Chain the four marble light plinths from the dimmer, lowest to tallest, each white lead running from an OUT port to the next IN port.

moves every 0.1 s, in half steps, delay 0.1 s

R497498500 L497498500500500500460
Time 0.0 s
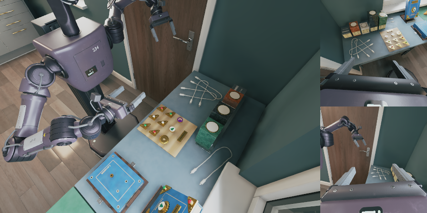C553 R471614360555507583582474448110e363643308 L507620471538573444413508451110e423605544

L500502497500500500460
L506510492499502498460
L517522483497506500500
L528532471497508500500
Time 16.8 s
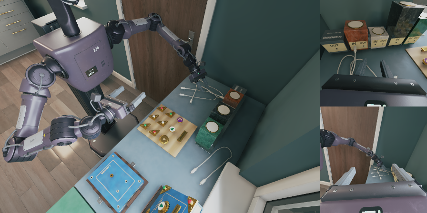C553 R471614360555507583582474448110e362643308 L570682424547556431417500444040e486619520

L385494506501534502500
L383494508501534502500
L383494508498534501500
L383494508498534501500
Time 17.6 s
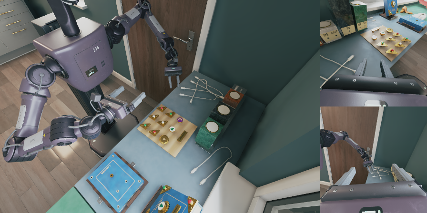C553 R471614360555507583582474448110e363643308 L519680428508557418400500491040e469604535

L386494511501532502500e471478512
L394494511501530502500
L408494510500526500500
L427496507500522500500
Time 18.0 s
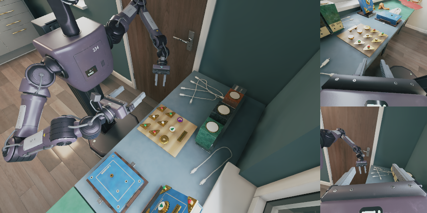C553 R471614360555507583582474448110e363643308 L496678430489557419401500514040e461599538

L450498506500516500500
L469498503500510500500
L483498501
hold
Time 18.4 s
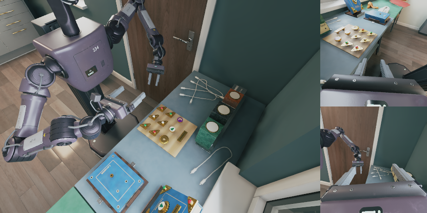C553 R471614360555507583582475448110e363643308 L486678431480557420403500524040e458596538

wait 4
L500500500
hold
L498500501
hold
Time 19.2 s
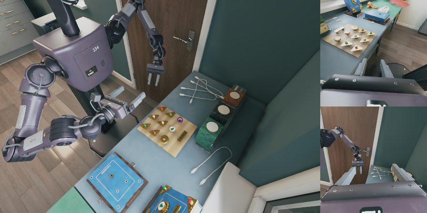C553 R471614360555507583582474448110e363643308 L486678431480557420403500524040e459596538

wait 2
B502501505
B504502514
B507503524
B510505534
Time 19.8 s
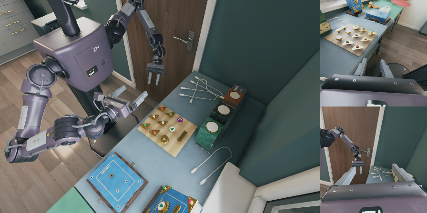C553 R474614362553507585583474450110e366643308 L487678433483557420402500521040e457596539

B513507543
B516508551
B518509558
B519511564
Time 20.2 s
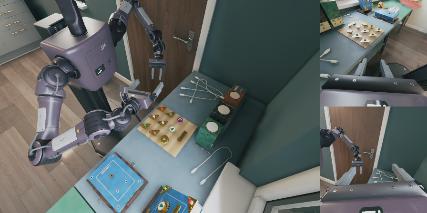C553 R490614374540507591589474463110e388643306 L493678447494557418400500507040e449596547

B520512569
B522512574
B523512577
B523513578
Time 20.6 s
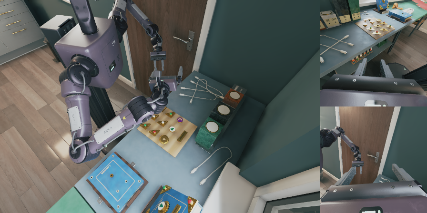C553 R510614398519507598595474483110e425643308 L498678469512557419401500485040e434596557

B523513578
B523513577
B522513576
B521512572
